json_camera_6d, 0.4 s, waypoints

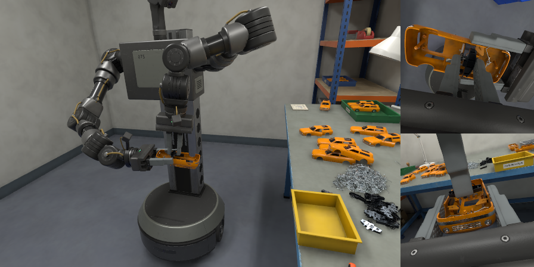R -94 76 754, 99 -3 -16, -13 36 -92, 55. L -84 56 746, -7 92 37, -99 -10 6, 19. Camera 424, -5 -93 -36
{"right": {"position": [-0.094, 0.076, 0.754], "rotation": [-0.087, -0.931, -0.356, -0.134, 0.365, -0.921], "gripper": 0.055}, "left": {"position": [-0.084, 0.056, 0.746], "rotation": [-0.097, 0.367, -0.925, -0.993, -0.101, 0.064], "gripper": 0.019}}

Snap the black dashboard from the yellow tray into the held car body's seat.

{"right": {"position": [-0.093, 0.076, 0.754], "rotation": [-0.087, -0.930, -0.356, -0.134, 0.365, -0.921], "gripper": 0.045}, "left": {"position": [-0.084, 0.065, 0.749], "rotation": [-0.091, 0.369, -0.925, -0.991, -0.122, 0.049], "gripper": 0.000}}
